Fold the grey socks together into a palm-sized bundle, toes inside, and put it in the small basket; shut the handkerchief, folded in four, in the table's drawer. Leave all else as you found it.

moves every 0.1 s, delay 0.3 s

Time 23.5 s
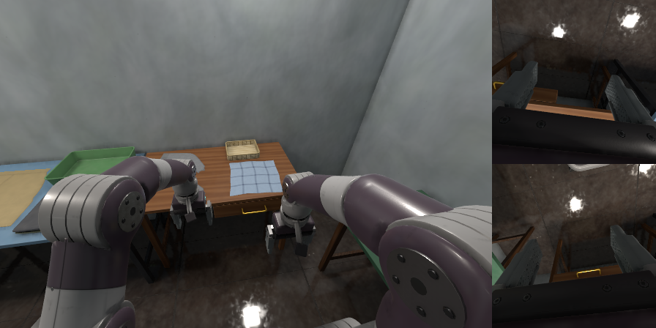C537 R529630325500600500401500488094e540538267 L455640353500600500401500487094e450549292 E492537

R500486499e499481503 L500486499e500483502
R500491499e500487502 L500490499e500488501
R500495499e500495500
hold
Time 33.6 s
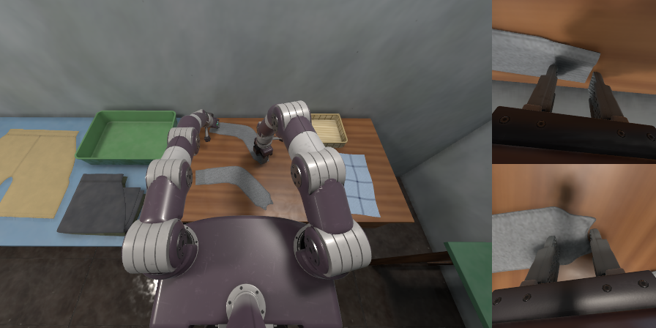C560 R520709379500600501544501410043e528595339 L454707434511582556402500519044e449623343 E500560

hold
R499506502499500500490 L506505498499500500460
R496504506499500500490 L510505497499500500460
R496503507499499499490 L510504496499500501460
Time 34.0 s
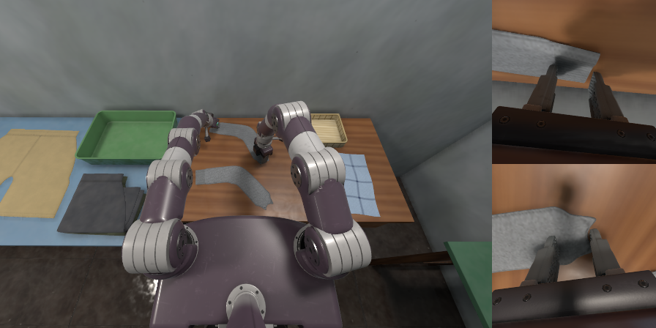C560 R520709380499600501544501410043e528595340 L454707434511582556402500519044e449624343 E500560

R497503505499499499490 L507502496499500501494
R498502502499500500490 L505501496
R499502500499500500490
R501501498500500500492 L501500497
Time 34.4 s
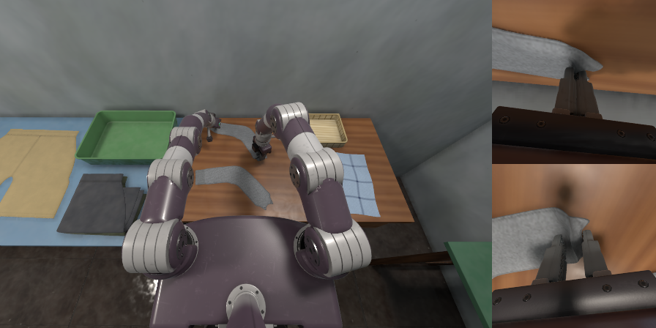C560 R519709382500600501544501410023e527596339 L457707434510583556402500518004e451622343 E500560

R501501497500500500494 L501500497500500500490
hold
hold
hold
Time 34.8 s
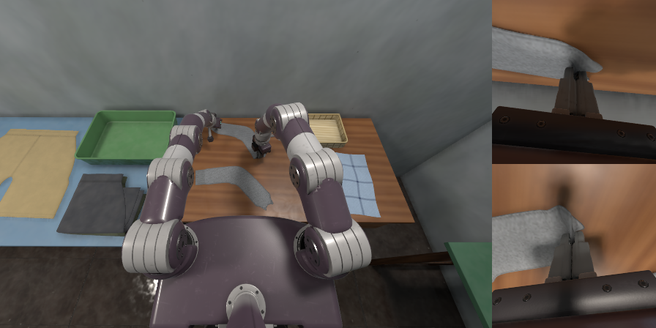C560 R519708382500600501544501410005e528597339 L458707433510583555402500518005e452621343 E500560

hold
R501489496 L500488496498500500500
R502477494 L500476493496500501500
R502471490 L500471486491500502500
R503472485 L499473478485500503500
R503474482 L497475474482500503500
